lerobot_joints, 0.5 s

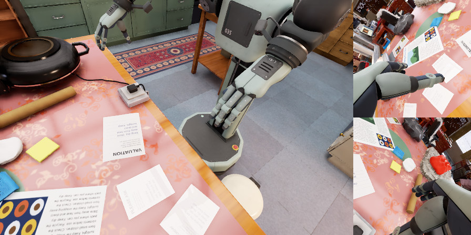R joints 145 25 37 105 43 -6 -16, 557 -177 1031, 0 0 -100, 100 0 0, 81, tips 13 -10 103, 18 89 104, 3 90 105, -11 90 102. L joints 161 -16 -41 117 -43 -13 -2, 482 289 1082, 0 0 -100, -100 0 0, 68, tips 58 -25 98, 20 -106 96, 3 -105 101, -11 -99 99. Torso joints 692. Camera 755 405 1334, -44 -49 -76, -80 59 9
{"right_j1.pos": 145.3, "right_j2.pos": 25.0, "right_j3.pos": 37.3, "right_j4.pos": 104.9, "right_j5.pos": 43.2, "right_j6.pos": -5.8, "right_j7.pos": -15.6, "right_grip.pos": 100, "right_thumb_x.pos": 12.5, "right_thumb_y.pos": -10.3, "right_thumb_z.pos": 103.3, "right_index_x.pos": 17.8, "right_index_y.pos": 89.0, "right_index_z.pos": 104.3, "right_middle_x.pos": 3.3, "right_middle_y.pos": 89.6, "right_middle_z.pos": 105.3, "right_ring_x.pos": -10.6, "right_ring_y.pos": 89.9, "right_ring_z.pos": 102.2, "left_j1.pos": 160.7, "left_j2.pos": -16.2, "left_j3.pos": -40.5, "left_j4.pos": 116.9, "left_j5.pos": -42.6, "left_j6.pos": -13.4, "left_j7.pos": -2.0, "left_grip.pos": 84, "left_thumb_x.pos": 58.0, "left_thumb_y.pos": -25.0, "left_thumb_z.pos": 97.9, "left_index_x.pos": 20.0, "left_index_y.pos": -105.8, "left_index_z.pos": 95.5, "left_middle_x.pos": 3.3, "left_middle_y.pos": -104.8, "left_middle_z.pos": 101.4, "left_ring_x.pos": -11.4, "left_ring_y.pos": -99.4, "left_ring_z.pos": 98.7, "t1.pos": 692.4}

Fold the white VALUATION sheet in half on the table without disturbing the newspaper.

{"right_j1.pos": 145.3, "right_j2.pos": 25.0, "right_j3.pos": 37.3, "right_j4.pos": 104.9, "right_j5.pos": 43.2, "right_j6.pos": -5.8, "right_j7.pos": -15.6, "right_grip.pos": 100, "right_thumb_x.pos": 12.5, "right_thumb_y.pos": -10.3, "right_thumb_z.pos": 103.3, "right_index_x.pos": 17.8, "right_index_y.pos": 89.0, "right_index_z.pos": 104.3, "right_middle_x.pos": 3.3, "right_middle_y.pos": 89.6, "right_middle_z.pos": 105.3, "right_ring_x.pos": -10.6, "right_ring_y.pos": 89.9, "right_ring_z.pos": 102.2, "left_j1.pos": 160.7, "left_j2.pos": -16.2, "left_j3.pos": -40.5, "left_j4.pos": 116.9, "left_j5.pos": -42.6, "left_j6.pos": -13.5, "left_j7.pos": -2.0, "left_grip.pos": 32, "left_thumb_x.pos": 47.6, "left_thumb_y.pos": -86.6, "left_thumb_z.pos": 63.3, "left_index_x.pos": 22.5, "left_index_y.pos": -120.1, "left_index_z.pos": 81.7, "left_middle_x.pos": 3.3, "left_middle_y.pos": -127.8, "left_middle_z.pos": 86.4, "left_ring_x.pos": -14.9, "left_ring_y.pos": -121.2, "left_ring_z.pos": 81.8, "t1.pos": 692.4}
